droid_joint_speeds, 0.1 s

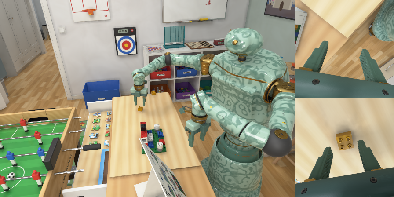R joints 91 73 -84 95 -126 99 -57, 508 -452 61, 1 -1 -100, -76 65 -1, 47. L joints 98 33 -77 111 132 -126 38, 482 121 152, 0 0 -100, -99 -12 0, 60. Torso joints 199. Base. Camera 974 661 780, -37 -79 -49, -89 45 -4

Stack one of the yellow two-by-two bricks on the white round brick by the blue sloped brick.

[-0.17, -0.03, -0.01, -0.05, 0.03, -0.22, 0.08, 0.57, 0.00, 0.00, 0.00, 0.01, 0.00, 0.00, 0.00, 0.46, 0.000, 0.000, 0.000, 0.00]
